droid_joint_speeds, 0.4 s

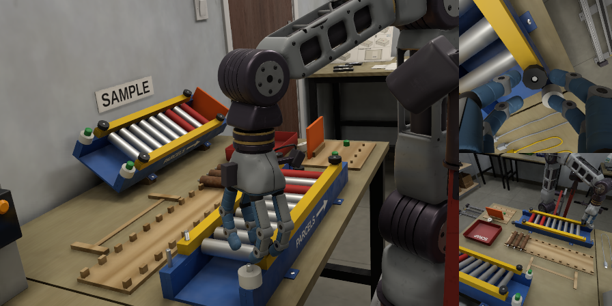R joints -60 -6 113 0 67 -92, 494 338 91, 5 8 -100, -88 48 -1, 33, tips 18 -24 147, 18 24 146, -18 24 147, -18 -24 146. Torso joints 59. Camera 205 887 434, 48 -83 -30, -88 -47 -10

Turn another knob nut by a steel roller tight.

[0.04, 0.01, 0.01, 0.16, 0.04, -1.69, 0.77, 0.000, 0.009, 0.001, 0.000, -0.008, 0.000, 0.000, -0.008, 0.001, 0.000, 0.007, 0.000, 0.000]
